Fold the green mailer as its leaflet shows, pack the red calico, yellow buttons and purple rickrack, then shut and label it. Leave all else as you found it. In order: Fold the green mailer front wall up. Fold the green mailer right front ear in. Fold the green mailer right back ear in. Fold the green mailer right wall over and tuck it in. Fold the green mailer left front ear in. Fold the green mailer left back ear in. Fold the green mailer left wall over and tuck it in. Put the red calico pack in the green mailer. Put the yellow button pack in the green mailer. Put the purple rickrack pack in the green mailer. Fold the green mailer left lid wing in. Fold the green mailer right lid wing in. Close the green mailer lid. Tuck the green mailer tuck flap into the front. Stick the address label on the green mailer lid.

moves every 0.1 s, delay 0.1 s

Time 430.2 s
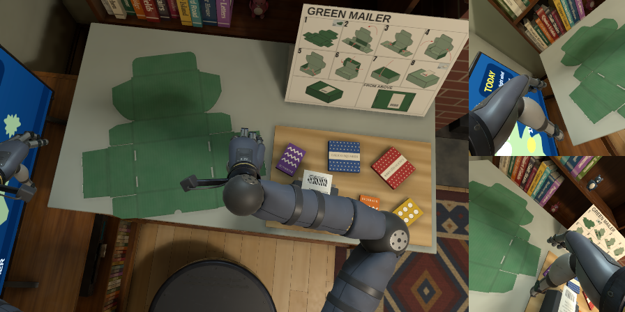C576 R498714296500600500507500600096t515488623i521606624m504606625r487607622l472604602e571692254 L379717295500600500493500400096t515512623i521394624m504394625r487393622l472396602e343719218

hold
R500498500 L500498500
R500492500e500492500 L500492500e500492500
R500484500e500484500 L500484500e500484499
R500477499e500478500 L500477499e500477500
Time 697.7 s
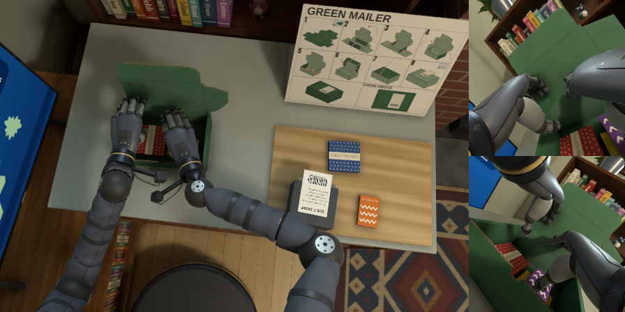C576 R453748324478581554469441575096t516487622i521602625m504606625r487607621l472604602e542708245 L435736332505577563494563423068t515495625i521412625m504412625r488411622l473413610e395749220

Rt499496498
Rt499497498
Li500499500
Rt499498498
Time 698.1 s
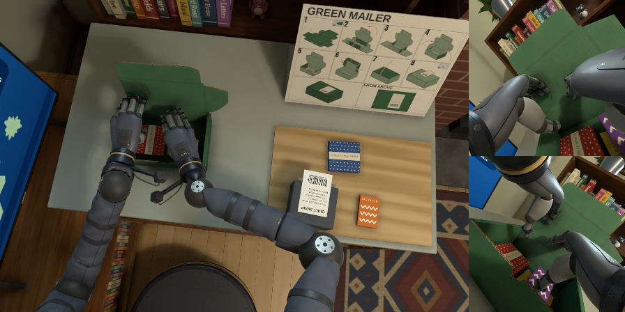C576 R453748324478581554470442575096t516486622i521602625m504606625r487607621l472604602e542708245 L435736332505577563494563423068t515495625i521413626m504412625r488411622l473412610e395749220

Rt498497498
Rt498496498 Li500498500
hold
hold
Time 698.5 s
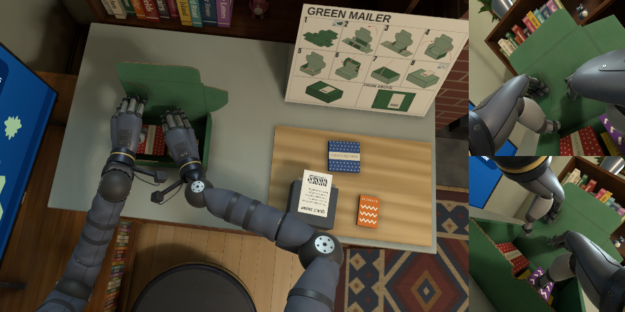C576 R453748324478581554470441575096t515488621i521602625m504606625r487607621l472604602e542708244 L435736333505577563494563423068t515495625i521413626m504412625r488411622l473412610e395749220

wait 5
Li499498499
hold
hold
Li500498500
hold
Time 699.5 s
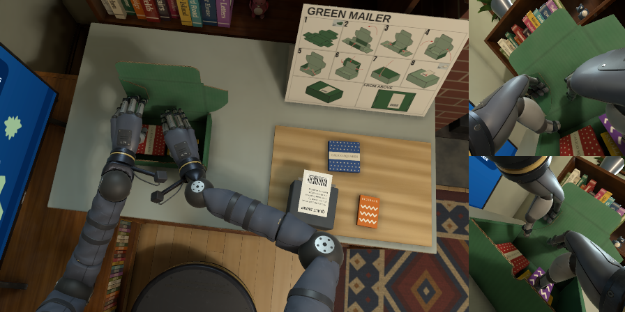C576 R453748324478581554470441575096t515488621i521603625m504606625r487607621l472604602e542708244 L435736333505577563494563423068t515495625i520412625m504412625r488411622l473412610e395749220

hold
L499500500499501500500
L496500494497503499500e482498502
L491499489495506497500e470496501
L487498487492509496500
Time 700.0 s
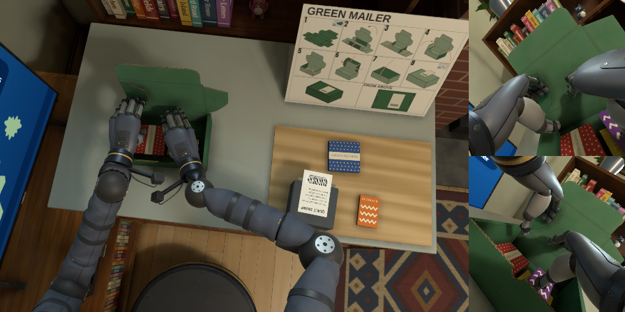C576 R453748324478581554470441575096t515488621i521603625m504606625r487607621l472604602e542708244 L434736331507579562492562422068t515495625i521411625m504412625r488411622l473412610e392749221

L485497488491511495500
L483498491491513495500i501499501
L480501493490513495500
L478502496490512495500
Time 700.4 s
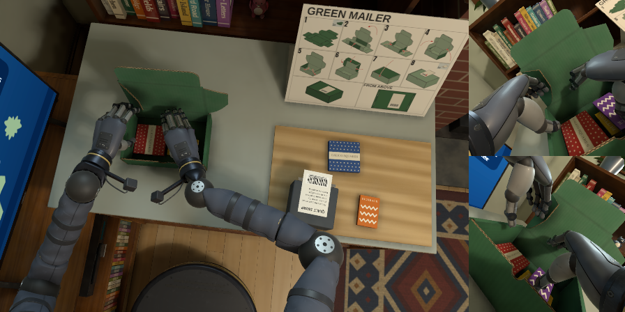C576 R453748324478581554470441575096t515487621i521603625m504606625r487607621l472604602e542708244 L429736326521584550484553417069t515495625i521411625m504412625r488411622l473412610e375744221

L477503497489512495500i500501500
L474504500488511494500
L472503502488510494500
L472500503489509494500i500501500
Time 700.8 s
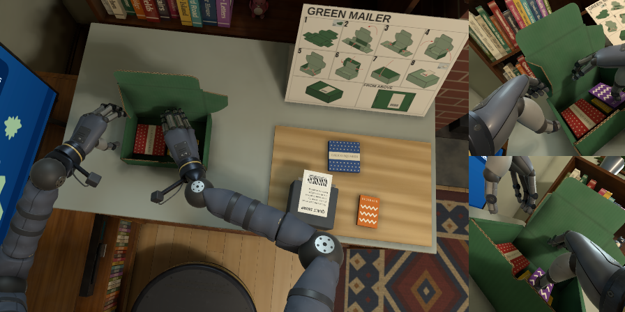C576 R453748324478581554470441575096t515487621i521603625m504606625r487607621l472604602e542708244 L417737324536589529471540413068t515495625i521411626m504412625r488411622l473412610e359735223

L476497503491507494500
L486498502494504497500
L496499501498502499500
hold
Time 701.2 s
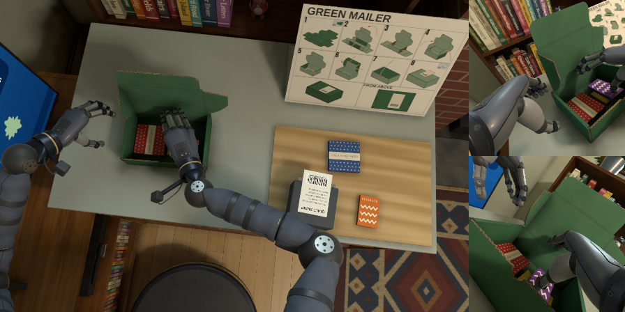C576 R453748324478581554470441575096t515487621i521603625m504606625r487607621l472604602e542708244 L409736324543589516466532412068t515495625i521412626m504412625r488411622l473412610e352728226

hold
L500501500
hold
Re500510495
Re500521488
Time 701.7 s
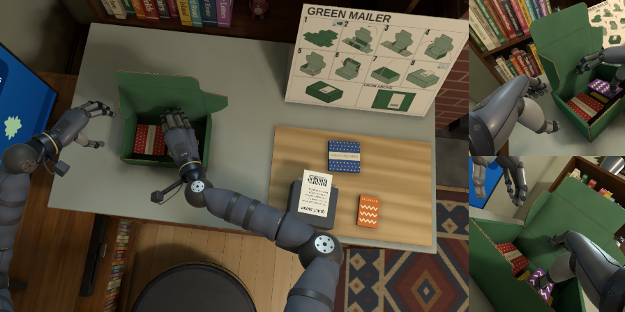C576 R453748324478581554469441575096t515487621i521603625m504606625r487607621l472604602e542708244 L410736324543589516466532412068t515495625i521412626m504412625r488411622l473412610e352728226

Rt500496499e497530484
Re495532482
Re493532481
Re490531480
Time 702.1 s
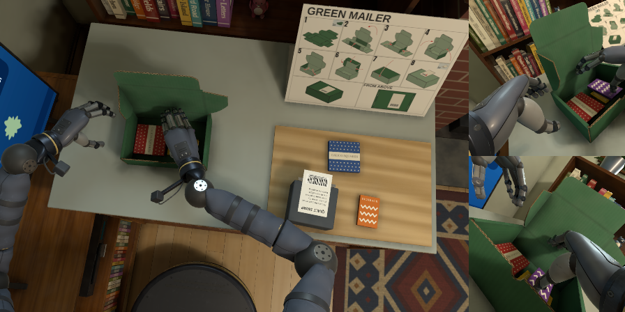C576 R453748324478581554469442575096t515487622i521604625m504606625r487607621l472604602e541717240 L410736324543589516466532412068t515495625i521412626m504412625r488411622l473412610e352728226

Re488530480
Re487527481
hold
hold
